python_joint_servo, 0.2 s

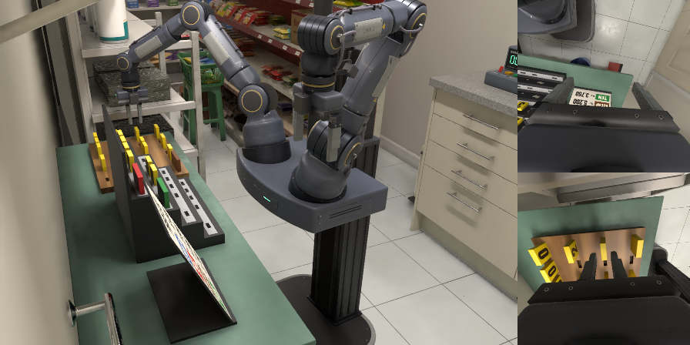R joints 47 28 -1 78 -15 60 -126, 368 -592 98, -1 0 -100, -99 10 1, 26. L joints 22 -22 5 105 -17 91 -18, 240 359 331, 0 0 -100, 0 100 0, 110. Torso joints 510. Base. Camera 788 1098 724, -44 -78 -45, -87 49 0
right.servo_j([0.820, 0.488, -0.018, 1.368, -0.262, 1.043, -2.195])
right.gripper.move(0.026)
left.servo_j([0.383, -0.383, 0.094, 1.838, -0.299, 1.581, -0.312])
left.gripper.move(0.110)
torso.move(0.510)
base.move(0.000, 0.000, 0.000)

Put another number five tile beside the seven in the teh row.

right.servo_j([0.824, 0.500, -0.020, 1.376, -0.265, 1.018, -2.194])
